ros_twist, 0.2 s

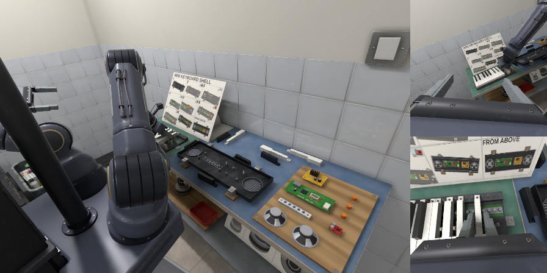R 505 158 32, 57 -15 -81, -25 -97 0, 22. L 216 486 296, 87 -44 -22, -49 -78 -38, 110. Base. Camera -137 -533 546, 70 51 -51, 54 -84 -10

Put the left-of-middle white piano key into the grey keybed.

right_twist: {linear: {x: -0.004, y: 0.000, z: 0.008}, angular: {x: 0.00, y: 0.00, z: 0.00}}
right_gripper: {position: 0.027}
left_twist: {linear: {x: 0.000, y: 0.000, z: 0.000}, angular: {x: 0.00, y: 0.00, z: 0.00}}
left_gripper: {position: 0.110}
cmd_vel: {linear: {x: 0.000, y: 0.000}, angular: {z: 0.00}}
